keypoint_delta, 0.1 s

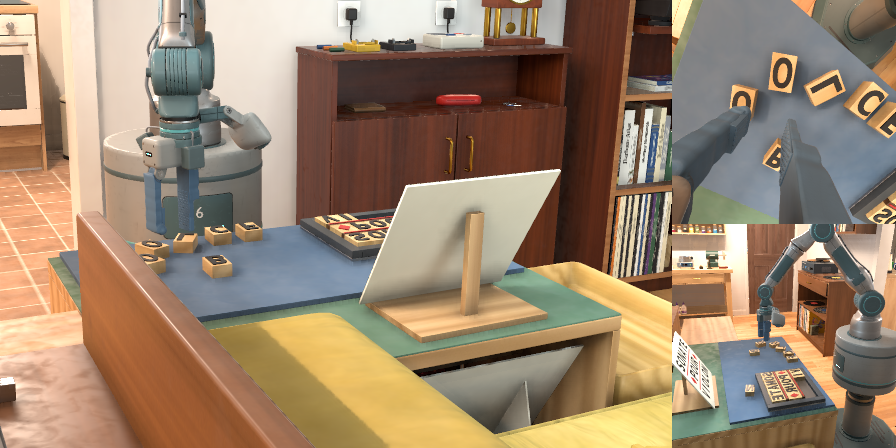R -243 435 1503, 2 100 1, 72 -1 69, 42. Base. Camera 515, 1 28 96, 100 -2 0

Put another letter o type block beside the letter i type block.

R471510478497499496494501499 B500500500
